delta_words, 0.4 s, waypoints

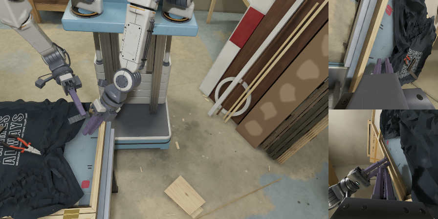R -216 611 464, 54 34 -77, -19 94 28, 0. L -191 642 412, -53 81 -25, -65 -58 -49, 10. Camera 702, 8 77 63, 99 -10 0

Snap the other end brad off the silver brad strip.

R right 0 tipaway 0 close 1 L right 5 up 15 near 2 tipnear 4 ccw 8 tipleft 14 close 1
